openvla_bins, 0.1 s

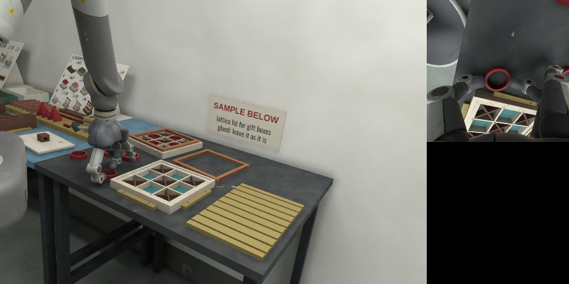R -316 94 982, -9 91 41, 20 -38 90, 45, tips 0 -36 159, 30 107 171, 0 32 161, -30 108 169. Camera 447, 11 -94 -31

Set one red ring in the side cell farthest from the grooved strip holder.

128 127 128 128 128 128 50 128 128 128 128 128 128 128 128 128 128 126 129
